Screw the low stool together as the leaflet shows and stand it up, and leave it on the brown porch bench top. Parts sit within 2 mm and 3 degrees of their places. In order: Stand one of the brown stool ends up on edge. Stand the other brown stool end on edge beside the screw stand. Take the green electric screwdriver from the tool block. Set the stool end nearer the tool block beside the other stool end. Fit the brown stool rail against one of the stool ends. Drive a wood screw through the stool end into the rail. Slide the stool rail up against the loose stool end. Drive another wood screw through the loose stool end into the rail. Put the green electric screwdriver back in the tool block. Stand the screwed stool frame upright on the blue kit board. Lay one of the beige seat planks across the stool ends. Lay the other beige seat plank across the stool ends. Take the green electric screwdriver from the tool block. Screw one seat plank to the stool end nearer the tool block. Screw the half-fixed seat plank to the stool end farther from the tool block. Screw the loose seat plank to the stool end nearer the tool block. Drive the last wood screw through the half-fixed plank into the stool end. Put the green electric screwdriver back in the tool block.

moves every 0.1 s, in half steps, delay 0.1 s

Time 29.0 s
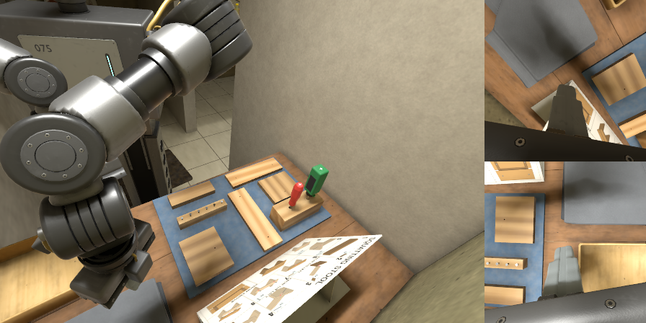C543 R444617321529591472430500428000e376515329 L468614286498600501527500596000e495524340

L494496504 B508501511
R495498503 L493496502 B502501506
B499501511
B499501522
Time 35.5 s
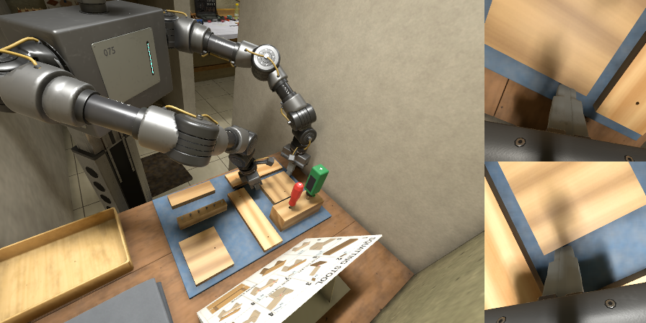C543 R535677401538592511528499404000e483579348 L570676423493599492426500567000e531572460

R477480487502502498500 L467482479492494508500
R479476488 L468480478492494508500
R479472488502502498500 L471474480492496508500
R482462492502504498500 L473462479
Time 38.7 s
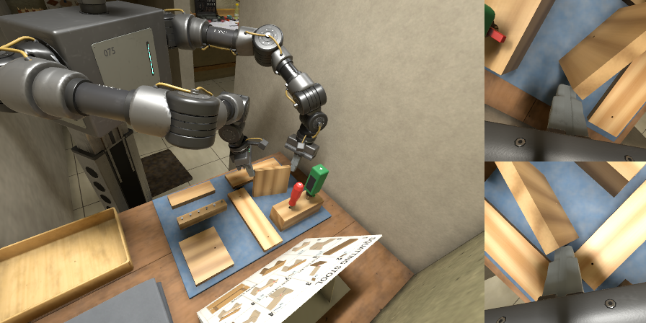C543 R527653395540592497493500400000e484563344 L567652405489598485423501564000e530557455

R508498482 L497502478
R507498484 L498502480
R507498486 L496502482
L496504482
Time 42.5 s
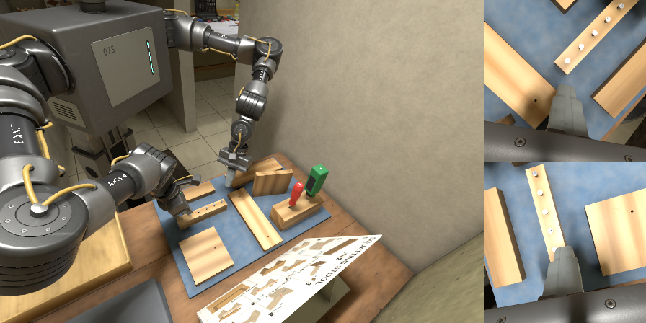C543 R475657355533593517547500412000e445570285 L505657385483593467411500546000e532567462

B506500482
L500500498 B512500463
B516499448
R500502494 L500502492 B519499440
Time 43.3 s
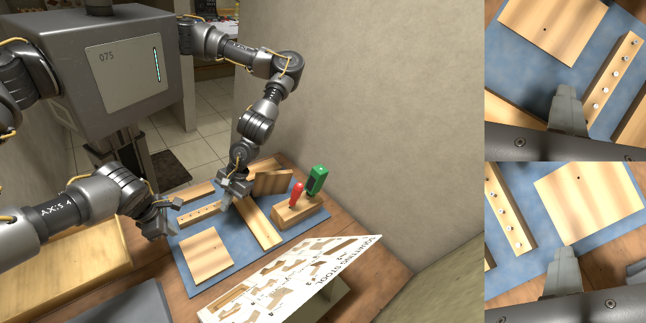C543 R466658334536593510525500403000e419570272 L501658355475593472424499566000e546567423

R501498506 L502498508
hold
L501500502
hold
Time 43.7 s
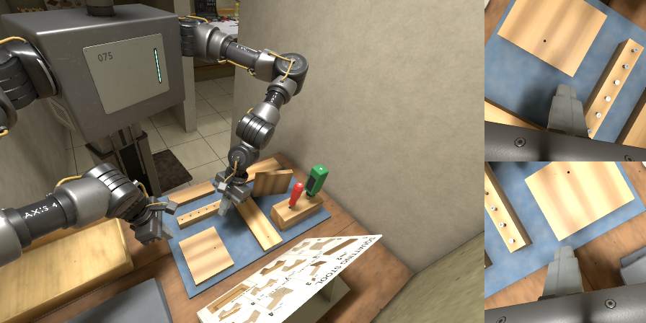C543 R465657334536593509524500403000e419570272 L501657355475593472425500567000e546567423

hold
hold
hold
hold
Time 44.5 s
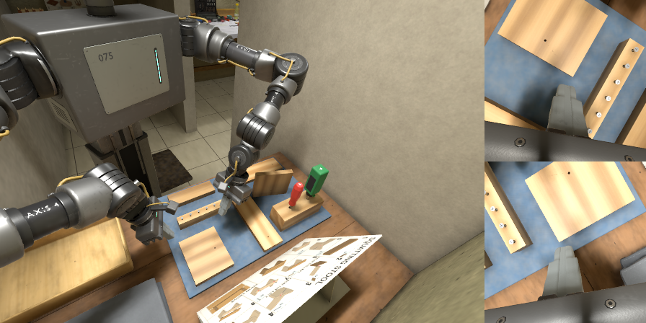C543 R465658333536593509524500403000e419571272 L501657355475593472425500566000e546568423

R495556498 L496556497
R497566495 L496566493500502500500
R501564488 L501566488
R508554485 L505554484
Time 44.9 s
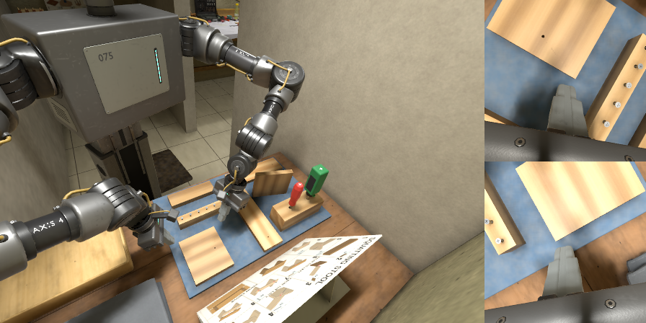C543 R465669333536593509524500403000e414582273 L500669354475593473426499567000e543577420

R513542487 L503542480
R517532494 L497532481
R519518502 L490520485
R517508507 L487508488
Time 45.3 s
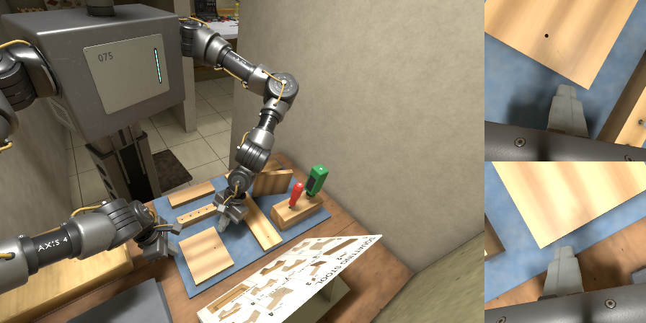C543 R467677330536593509524500403000e413587274 L501677350475593473426499567000e540582417

R511502508 L490502494
R505498506 L494498496
R506482504e513482498 L495484498
R509464504 L497466499
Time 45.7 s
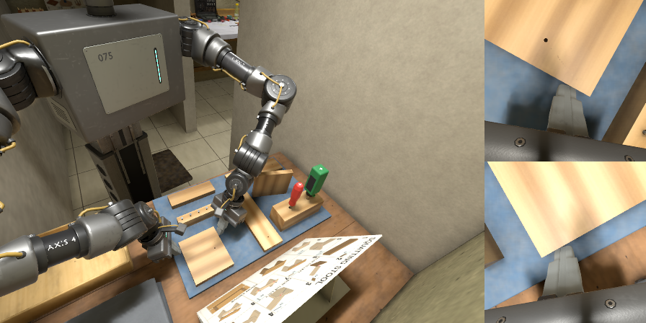C543 R468678331535593509524500403000e415586274 L500678349476593473426500567000e540581416

R512448510 L500448504
R511440517 L505440511
R510438524500502500500 L511438521
R512444532 L513444529
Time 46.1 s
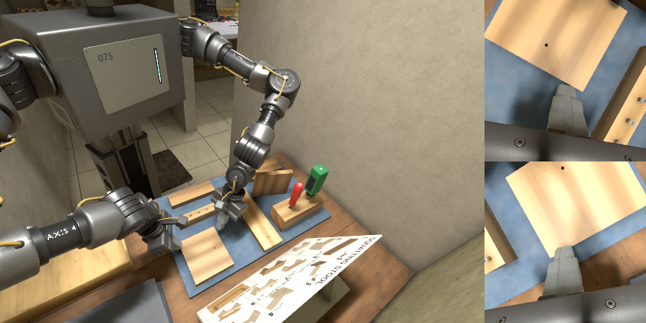C543 R470667333536593509524500403000e421578274 L500667351475593473426500567000e543574419

R514450540 L514450540500502500500
R515456546500502500500 L515456546
R514462554 L515460553500502500500
R513466556 L515468555
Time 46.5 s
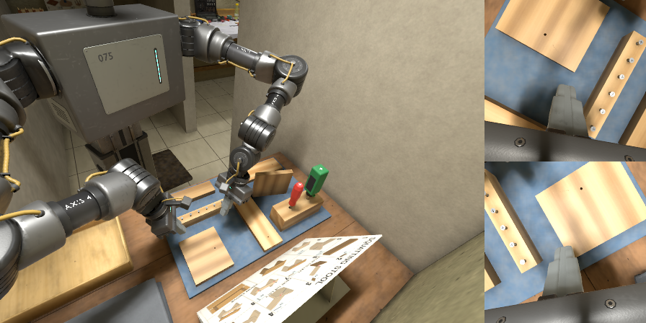C543 R473657341537593508522500402000e434571280 L503657359475593473426500568000e549567428

R512472559e583464554 L515472557500502500500e519470551
R514476558500502500500 L514476558
R512480555 L513480552
R513484547 L514484545501502502500
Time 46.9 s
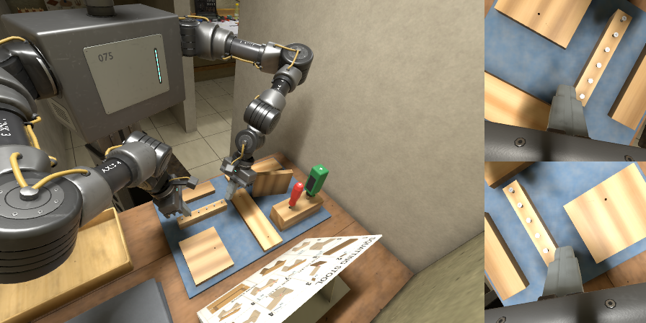C543 R476652353537593508521500402000e450565291 L506652370475593472427501568000e553562439

R514486533 L514486531
R515488521 L516488519
R515490499500502500500 L515492499
R515492481 L515492481
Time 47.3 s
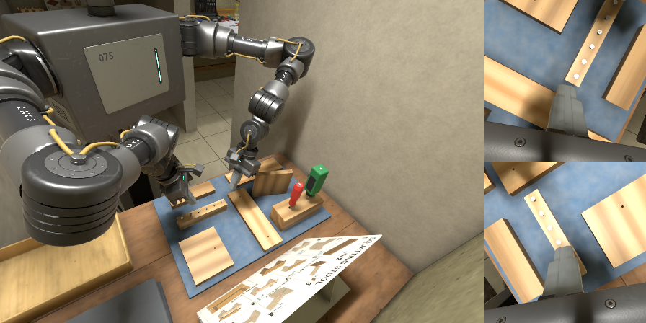C543 R479649360537593508521500402000e455562296 L509649376474593473428500569000e554560444

R516496470 L516494470
R517498467 L517496467
R516498470 L516498470
R514498475 L514500475
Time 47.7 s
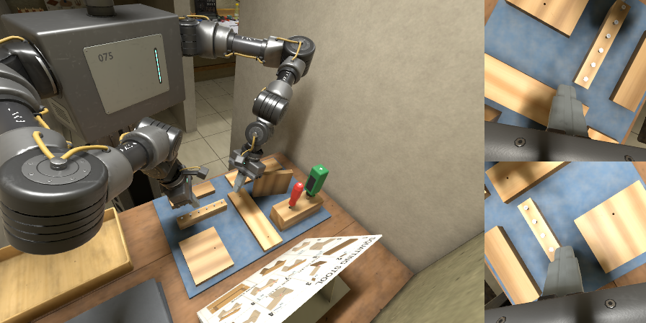C543 R482648354537593508520500402000e450562291 L512648370474593473428500569000e553559441

R508500485 L508500485
R502500495
hold
hold
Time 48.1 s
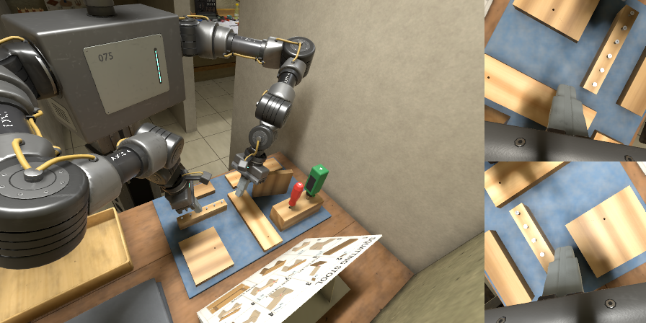C543 R483648351537593508520500402000e448562289 L514648368474593473428500569000e553559439

hold
R491510491 L491514491
R482522482500498500500 L481530480
R466536468 L468550467502498499500
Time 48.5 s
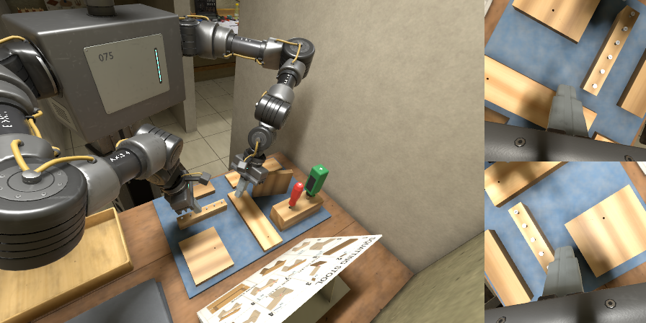C543 R482650350537593508521500402000e445564287 L512651366474593473428500569000e552562437

R454546458500498500500e438542457 L456564457
R446556451500498500500 L449576452500496500500
R443562448500498500500 L451578451
R444564447500498500500 L468574458
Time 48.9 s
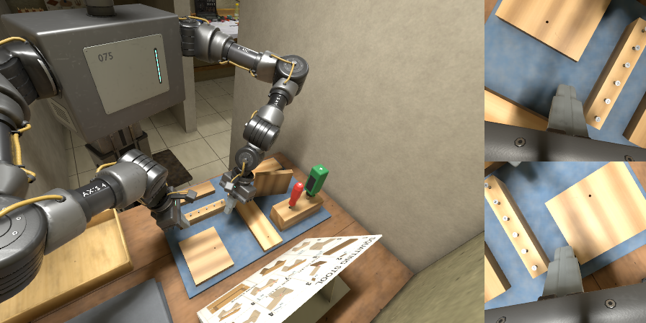C543 R472661340536593508522500402000e430574278 L503666357474593473426499567000e546573425

R450562449500498500500 L486564464499498498500
R469560457500498500500 L501552475
R491554469 L504538482
R505542479 L498522487
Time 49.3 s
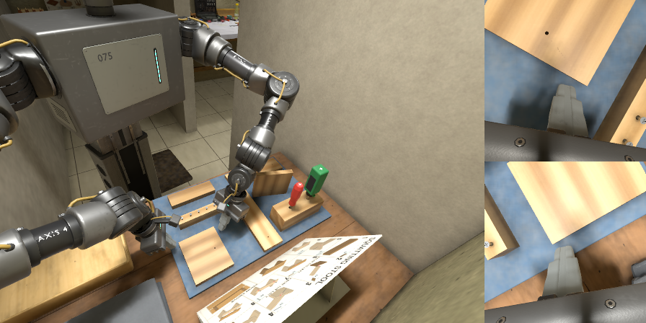C543 R465673331536593509523500403000e413585273 L501677351475593473426500567000e541581419

R509532487 L491508491
R512518496 L487500493
R512506505e516500505 L487498493
R514500511 L491500496
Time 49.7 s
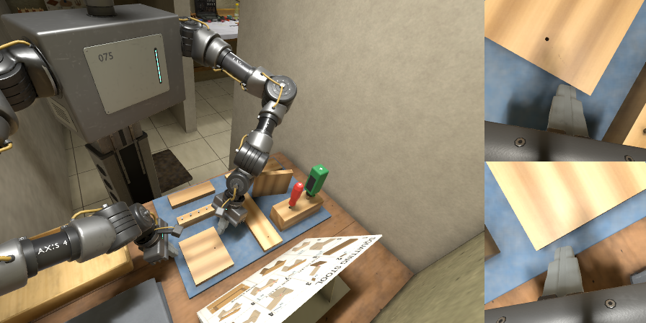C543 R467678330536593509523500403000e412587274 L499678349475593473426500567000e540583417

R513500509
R512500505
hold
hold
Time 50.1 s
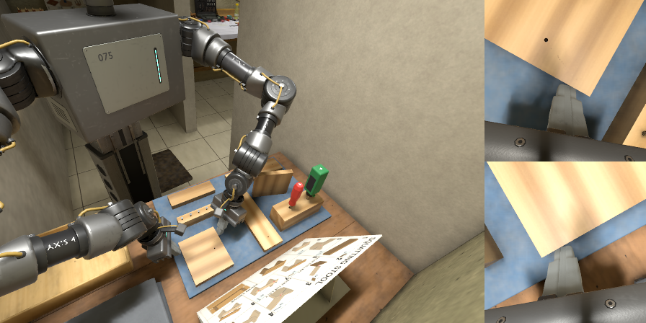C543 R469678331535593508523500403000e414587274 L500678349476593473425500567000e540582417

hold
R507484505 L495484498
R508468507 L496468500
R509452509 L499454503
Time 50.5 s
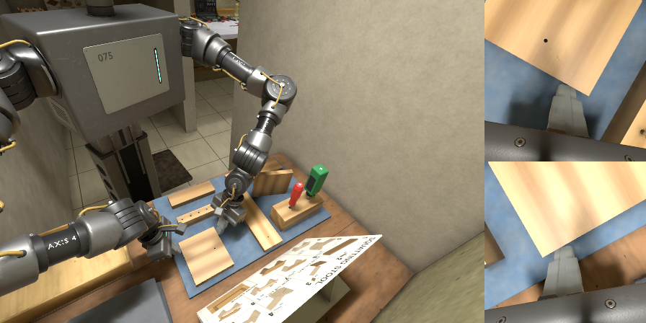C543 R469675331536593508523500403000e416585274 L500675349476593473426500567000e540580417

R509446513 L503450510e517460512
R510442520 L509444518
R512444528 L512442528500502500500
R514448538 L516446537
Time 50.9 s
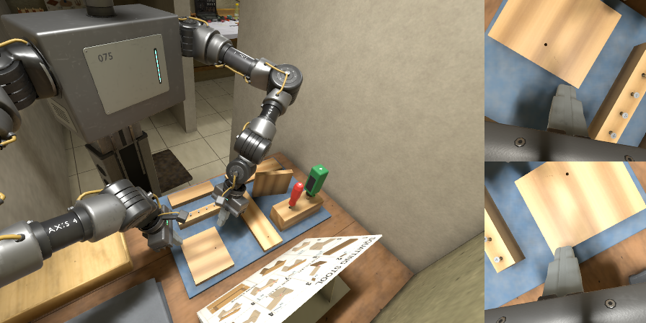C543 R471664335536593509523500403000e422577275 L501664352476593473426500567000e544572420

R515452546500502500500 L516452546
R514458554 L515460553501502502500
R514464558e586456546 L515464555
R515470560498502501500e593458556 L514470558
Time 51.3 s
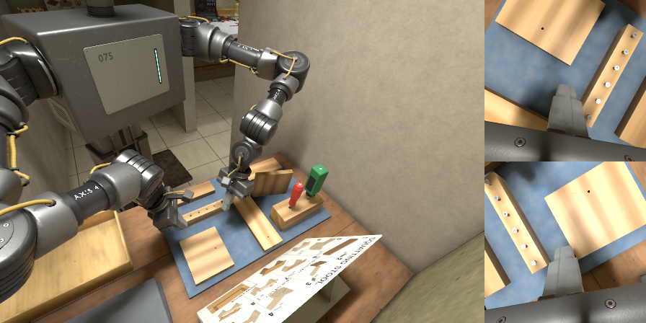C543 R474655345537593509522500403000e437570282 L504655363475593473427500568000e550566430

R515476560 L514476558500502500500
R513480556500502500500 L515480555
R512482550 L513482547500502500500
R514484536 L513484534
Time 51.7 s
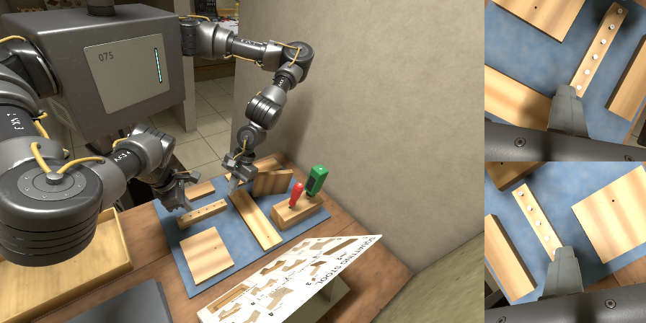C543 R477651357537593508521500402000e452564293 L507651374475593473427500569000e553562441

R515486521 L514488520
R515490499 L518490500
R516494483 L517494480
R516496470 L516496470
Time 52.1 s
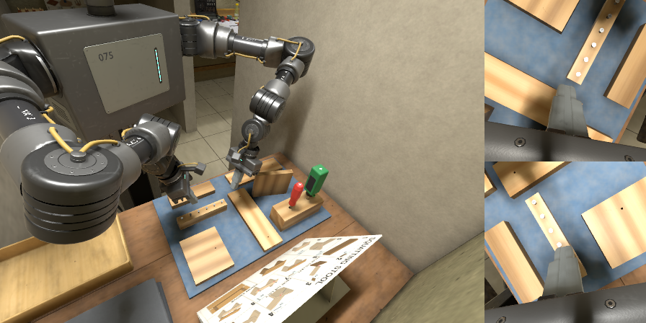C543 R480649358536593508521500402000e454562295 L510649375475593473427500569000e554560444

R517496467 L515496468
R516498470 L514498470
R514500475 L514500475
R508500485 L508500485
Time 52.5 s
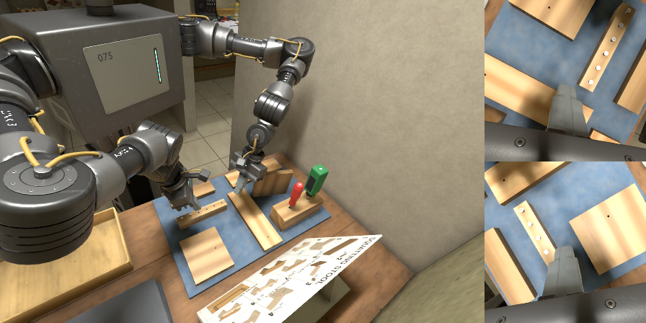C543 R483648352537593508521500402000e448562289 L513648369475593473427500569000e553560440

hold
hold
R500500500500502500500
hold
hold
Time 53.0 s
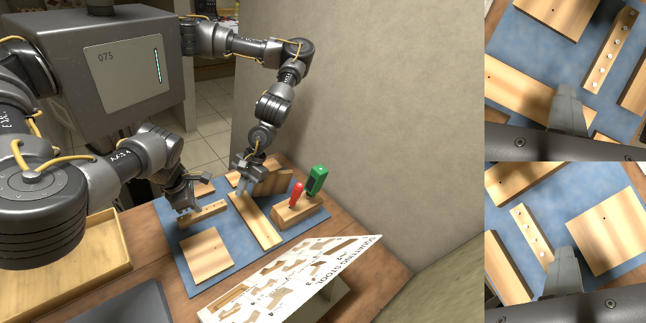C543 R484648351536593508520500402000e448562289 L514648368475593473427500569000e553560439

R492508493 L494514492
R481520485 L484530481
R468536472 L469550469
R456546462e443542462 L459562458e479542446
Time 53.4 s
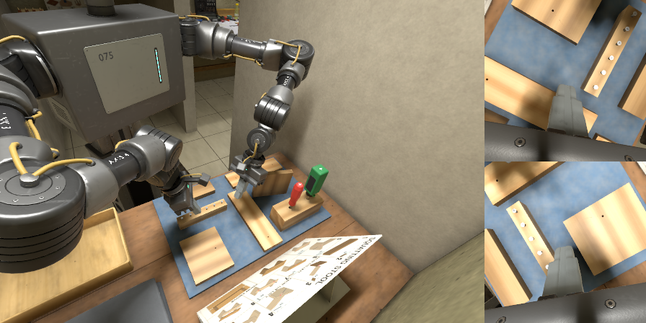C543 R481651349536593508520500402000e444566286 L512652366475593473427500569000e551564435

R446556451500498500500e420552453 L453576452
R443560448e405556449 L454578449
R444566447 L468574455
R451564453 L486564463
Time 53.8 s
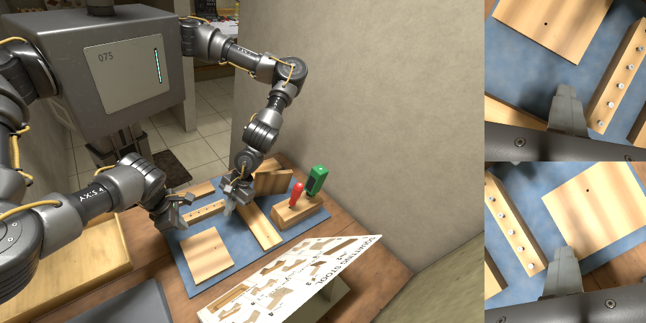C543 R471663339536593508521500402000e426577276 L503668356474593474428500569000e544575422

R469560462 L500552473
R489552470 L505540484
R504544478 L505522493
R509534487
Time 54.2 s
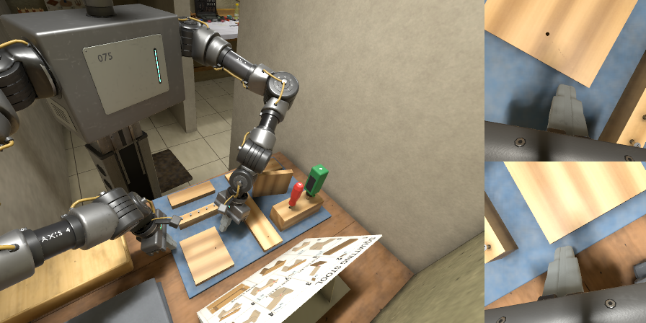C543 R466674332536593508521500402000e413586273 L503677351475593473428500569000e541581418

R513518498 L493500495
R517506507 L485500492
R519500511 L479500490
R517500512 L482500491
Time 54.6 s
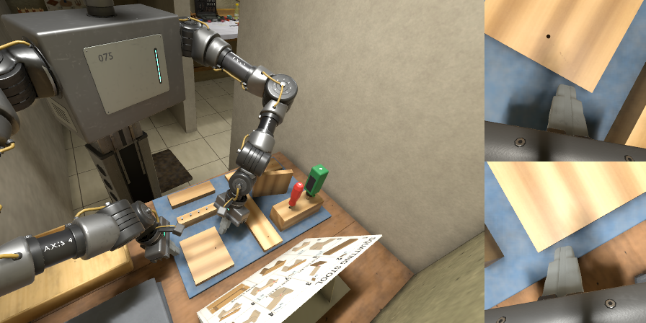C543 R469678331536593508521500402000e415588275 L501678349475593473427500569000e540582417

R513498507 L487500493
L487496493
R514488506 L487490493
R515478508 L486480494
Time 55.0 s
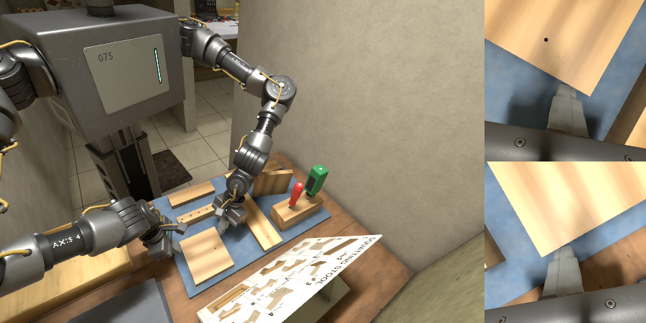C543 R469678332535593507521500402000e416587275 L501678349476594474427501569000e540581416

R515472508 L487474496
R516470510 L487470496
R515468512 L489470496
R517468512 L489470496
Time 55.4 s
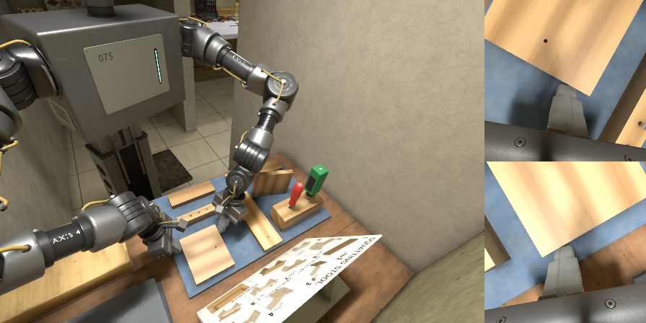C543 R469673332534594507521499402000e418584275 L501673350477594474427501568000e541578417

R516468514 L488470499
R518468513 L489468501
R517468516 L489468501
R516470514 L487472502
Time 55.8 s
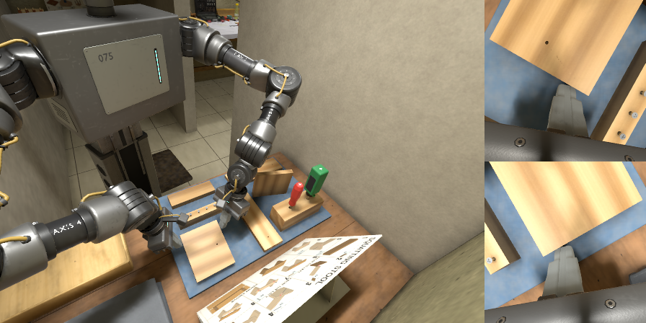C543 R470668333535594507522499402000e421580275 L502668351477594474427501568000e543574418

R515480512 L487480497
R513490509
hold
hold
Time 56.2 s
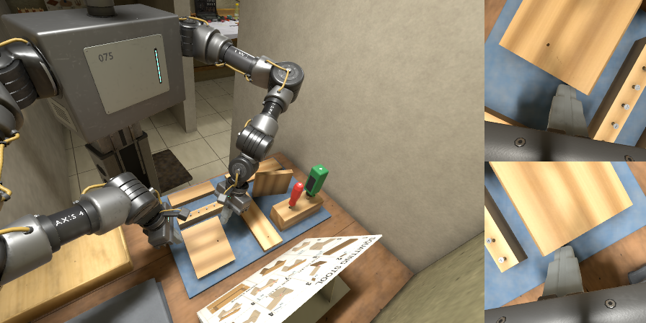C543 R470665334534594507522500402000e423578275 L502665352477594474427501568000e543572419

R514486515e513492504 L487488502
R516476523e526482507 L490480512
R519470529 L493474517
R517472529 L496474518
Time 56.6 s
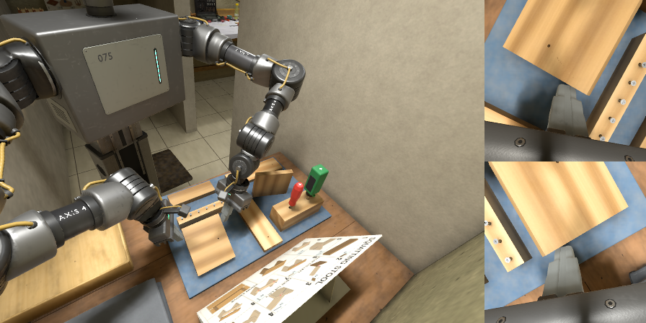C543 R471662336535594507522500402000e427575276 L503662354477594474427501568000e545571422

R517472529 L496472518
R515476530 L495474521
R514478533 L496478522
R515478535 L497480524
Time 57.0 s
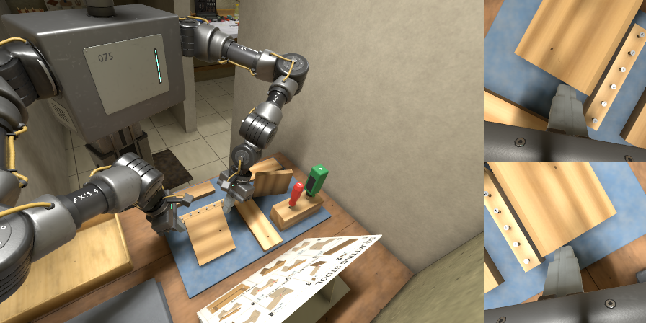C543 R472658341535593507521500402000e434572280 L504658359476594474427501568000e548567427

R516480537 L497480526
R515480535 L497480526
R515484535 L497484524
R513484534 L497486524
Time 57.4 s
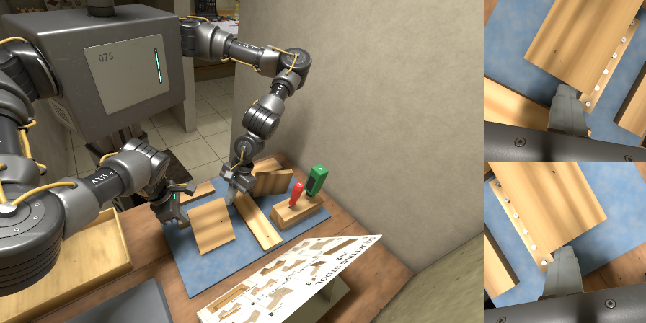C543 R474654347535593507521500402000e442568285 L506654365476594474427501569000e550565432

R514486536 L497486526
R515486535 L497486526
R513486534 L497486526
R512486532 L499488525e507488523
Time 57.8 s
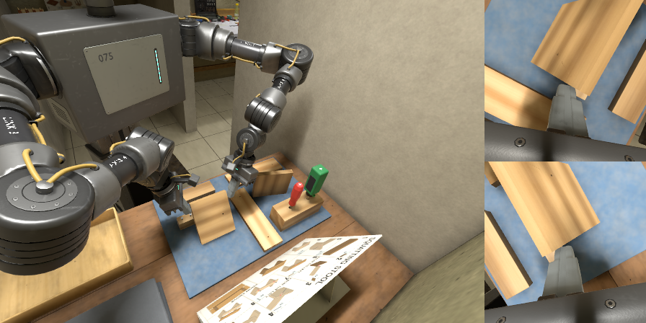C543 R475652354535593507521500402000e449566291 L507652371476593474427501569000e552563438

R513488529 L499488525
R514490527501502497500 L503490523
R515488521 L506488517499502503500
R515488517 L508488512
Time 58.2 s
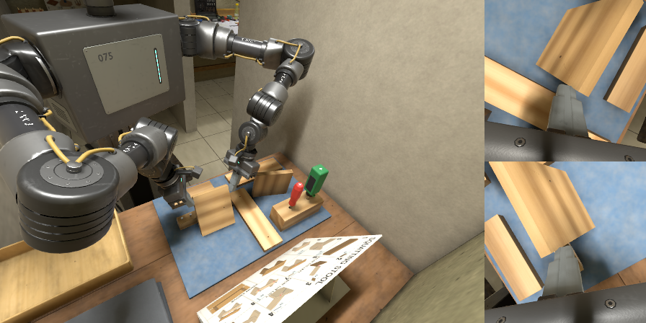C543 R477650358536593507521500402000e455564296 L508650376475593474427500569000e554561443

R512490510 L504492507
hold
L495498498
hold
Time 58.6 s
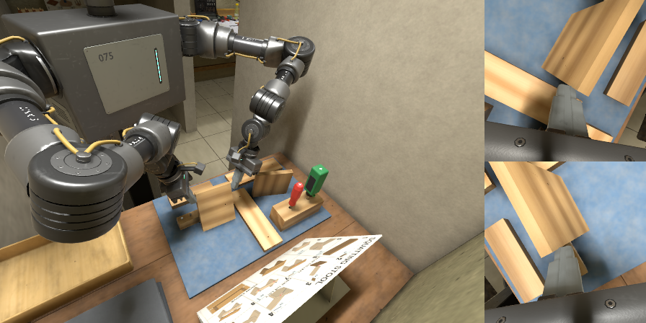C543 R478649359536593507521500402000e456563297 L509649377475593474428500569000e554560445

R504498503
R505496502
L496496497
R506492499 L496492496
R504492498 L495492494
R506492495 L495492491
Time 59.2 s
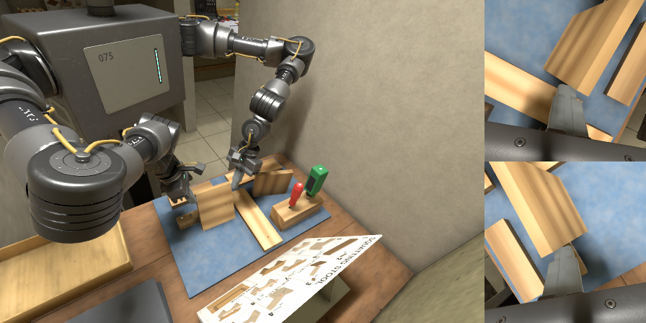C543 R478649359536593507521500402000e456562297 L510649377475593474428500569000e554560444

R509494491 L500496487
R513496487 L503496483
R513498487 L503498480
R514498484e484498481 L505498479
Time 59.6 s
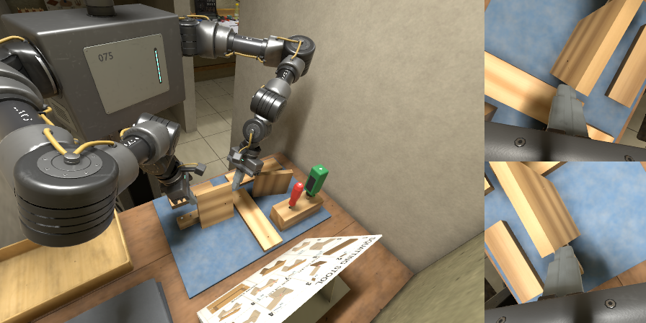C543 R479648357536593507521500402000e453562294 L511648374475593474428500569000e554559443

R516498483e483496484 L507500479
R515498481 L507500479
R516500483 L507500479
R514500484 L505500479
